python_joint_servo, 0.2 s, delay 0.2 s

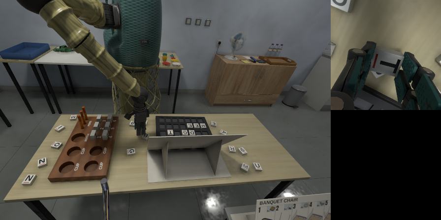R joints 107 27 32 118 -101 -39 2, 576 -149 75, 0 0 -100, -100 6 0, 41. Torso joints 830. Base. Camera 1205 -333 705, -71 38 -59, 41 91 9
arm.servo_j([1.866, 0.472, 0.551, 2.059, -1.765, -0.678, 0.030])
arm.gripper.move(0.041)
torso.move(0.830)
base.move(0.000, 0.000, 0.000)

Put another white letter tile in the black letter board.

arm.servo_j([1.878, 0.333, 0.573, 2.036, -1.705, -0.655, -0.504])
arm.gripper.move(0.031)
